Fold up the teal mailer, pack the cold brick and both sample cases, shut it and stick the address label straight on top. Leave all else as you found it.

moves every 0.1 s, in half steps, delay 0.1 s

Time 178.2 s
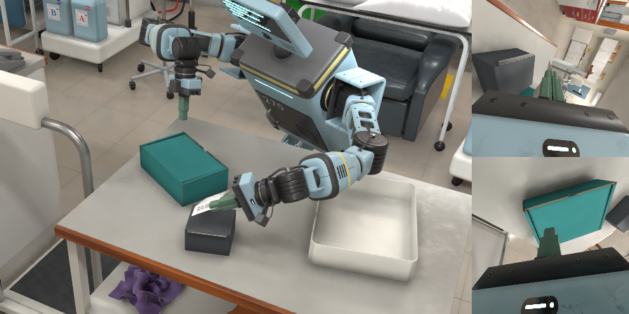C533 R469742665497595470560478423000e438706751 L494739556412545516456410508000e599723600

L453498612498526486500
Re500500500 L453500614500528488500e469478505
L453500614502530488500
L453498614501530490500
L455500615503528492500
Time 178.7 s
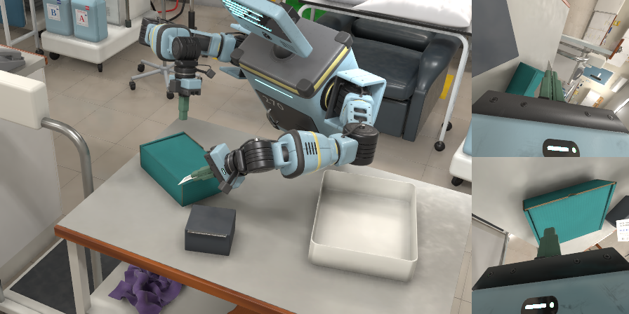C533 R469742665497595470560478423000e438706751 L480738590427556539449417522000e592717601

L455498615505530493500
L455498613505530493500
L453498614505530495500
L456500609507528497500e436496523
L464512590506522499500
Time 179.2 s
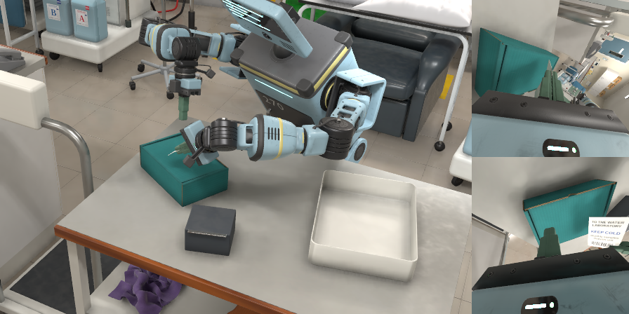C533 R469742665497595470560478423000e438706751 L468738621444558559452419533000e576716605

R500500500 L474524567506518499500
L486520536
hold
hold
hold
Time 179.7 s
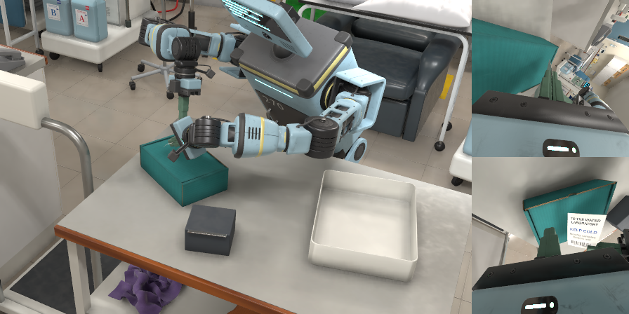C533 R469742665497595470560478423000e438706751 L463741633451556567454418535000e566718609

hold
L498522502
R501504496 L497542504
R509522469 L500546500497504504500
R514542444 L500538498495506505500
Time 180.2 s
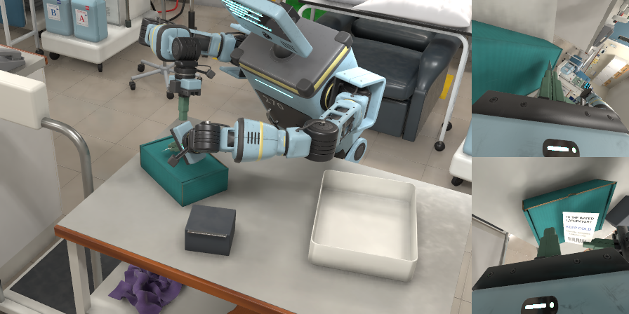C533 R469742665497595470560478423000e439706751 L463745634451556567454418535000e567720609

R519550438 L503534494495506507500
R516550448500502500500 L505528495495506507500
R511544467 L505514497495504505500
R506538485 L500504500
R505536493
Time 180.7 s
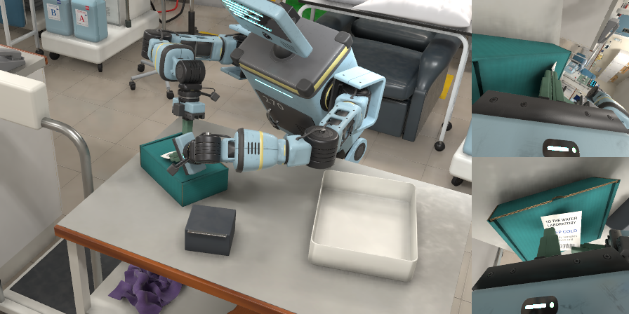C533 R473755651496595470560478423000e442711738 L464753633451556567462417541000e567725608

R505534495
R503520496
R502512500
hold
hold
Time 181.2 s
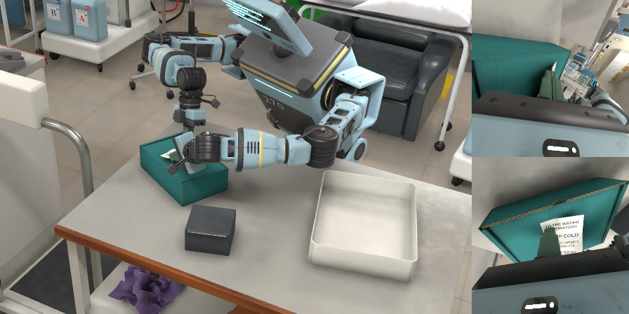C533 R474760650496595469560478423000e442714737 L464753633451556567461418541000e567725608

L501498496502500500512
hold
hold
L498500498
L503500492498500502500
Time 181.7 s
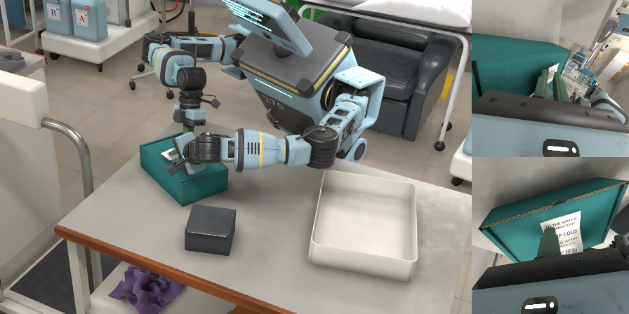C533 R474760650496595469560478423000e442714737 L464753633451556567462417541012e567725608

L513498480495502503500
L523496467495504505500
L526494461497506506500
L526500461497504504496
L528508462498502502500
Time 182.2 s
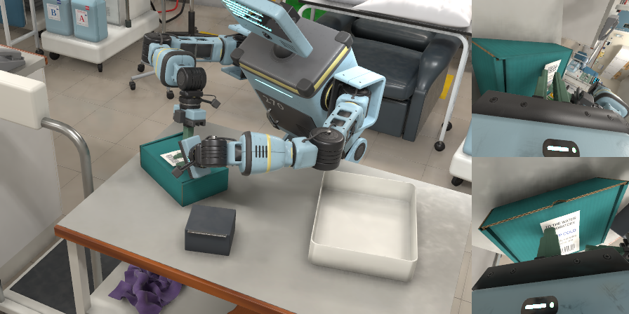C533 R474760650496595469560478423000e442714737 L469752626451556567466417545012e571725606

L525520469500502502493
L515532478
L508530489
hold
hold
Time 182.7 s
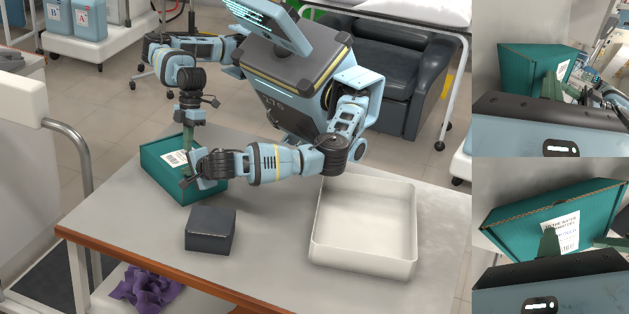C533 R474760650496595469560478423000e442714737 L473757620450555567468417545000e575729605

hold
hold
R505506493 L500514498
R507504483 L500518498
R501502466 L500520498
R489504454
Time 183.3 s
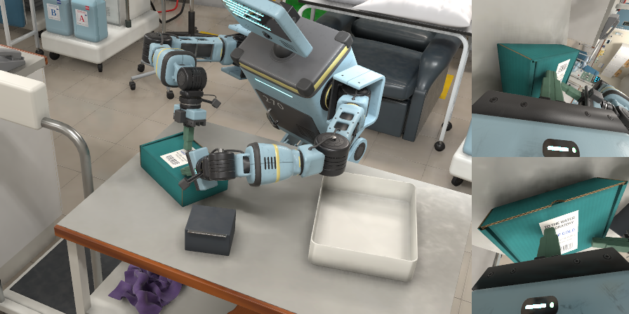C533 R474759650496595470560478423000e443714735 L473757620450555567468416545000e575729605

R476504456e511500477
R467504461e509502483
R461504464498500500500e506504487
R459504466
R457506465
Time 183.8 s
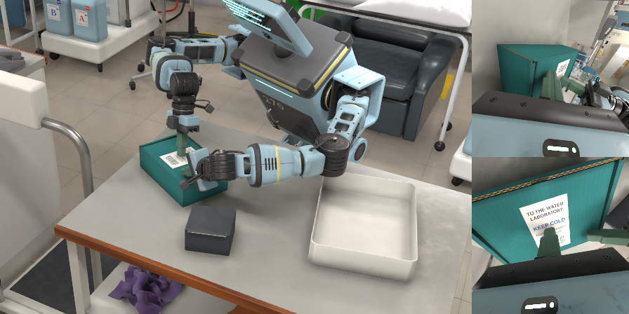C533 R469759639497596471560478423000e446714729 L473757620449554567469416544000e575729604

R462506468
R473506478
L502520502499502494500
hold
hold
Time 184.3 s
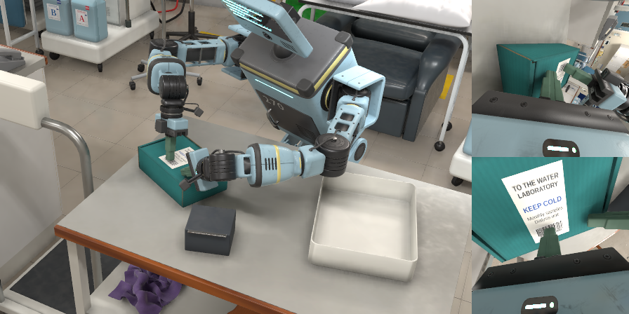C533 R462759634497595470560478423000e448715726 L473757619449555567468416545000e575729604

R495472507498500502510 L507488495e502480500
R494438523498500502520 L515456484499502496516
R506424555 L528430464
R515434587500500500519 L542426450500500500536
R518440600 L548432436
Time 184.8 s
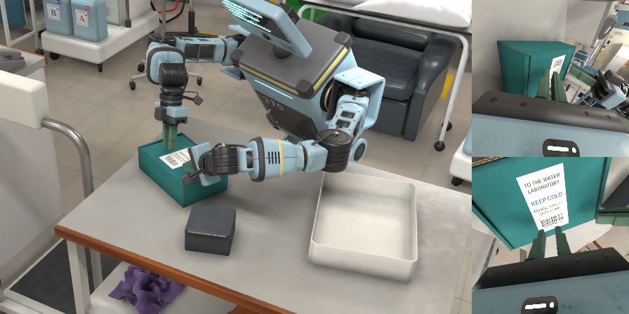C533 R462749639497595469560477423020e446710731 L476749615451556567467417545013e576724604

R518444600502500500516 L548440432500500498522
R519448592e481470570 L546448438
R517456579e487476561 L538456451
R509474548e492488537 L522474473
Re498496512
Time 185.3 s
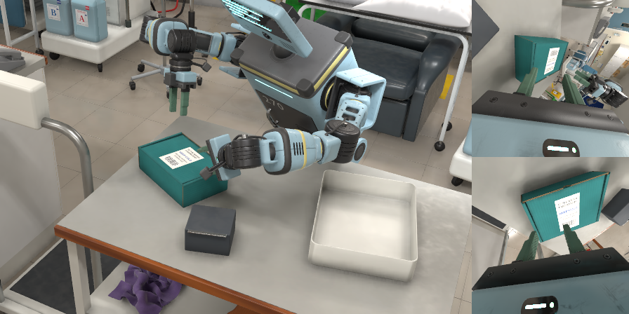C533 R466735662496595469560477423050e439703751 L488734600451556567467417545049e579717604

L498502498
hold
hold
hold
hold
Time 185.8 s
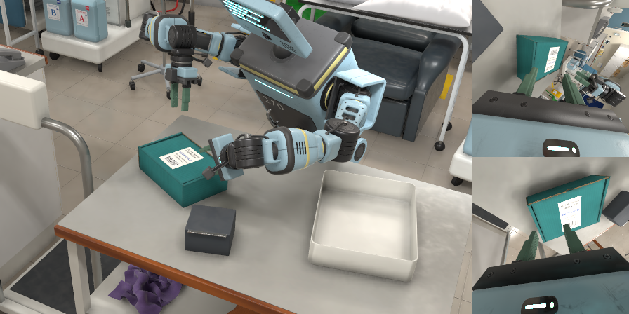C533 R467733666497595470560478423050e439702752 L489732598451556567467417545049e579717604

R500500500
hold
hold
hold
hold
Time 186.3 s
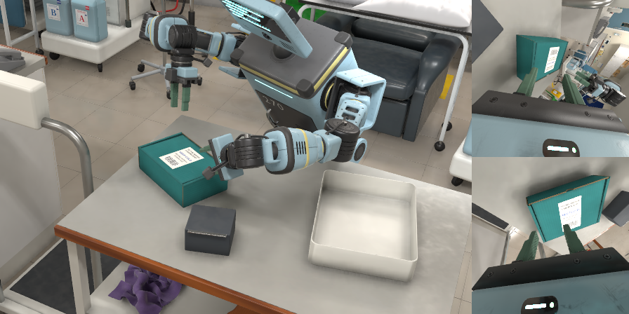C533 R467733666497595470560478423050e439702752 L489732598451556567467417545049e579717604

hold
hold
hold
hold
hold
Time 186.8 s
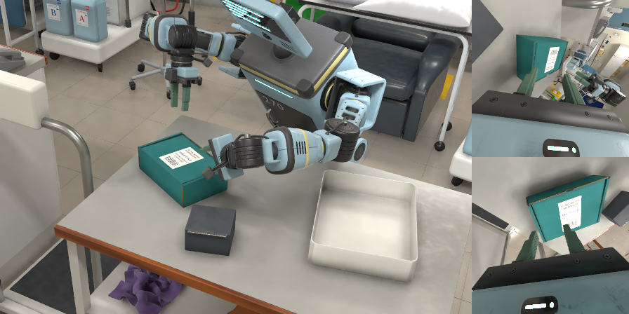C533 R467733666497595470560478423050e439702752 L489732598451556567467417545049e579717604

done
